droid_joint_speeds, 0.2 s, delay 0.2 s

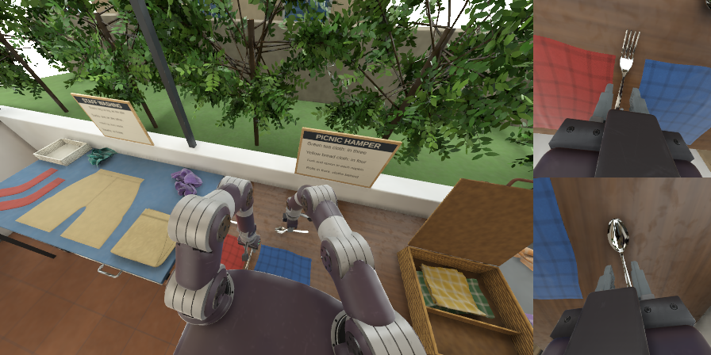R joints -26 83 -1 73 0 25 -76, 482 13 63, 0 0 -100, 98 20 0, 32. L joints -1 33 77 71 -18 -1 18, 318 184 62, 0 -1 -100, -2 -100 1, 32. Torso joints 886. Base. Head 15 48. Camera 19 21 961, 64 17 -75, 26 -97 0

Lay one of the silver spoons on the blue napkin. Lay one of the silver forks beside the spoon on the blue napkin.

[0.02, 0.21, -0.01, -0.20, 0.00, 0.01, -0.02, 0.74, -0.01, 0.20, 0.14, -0.31, 0.03, -0.02, -0.02, 0.76, 0.000, 0.000, 0.000, 0.00, 0.00, 0.00]
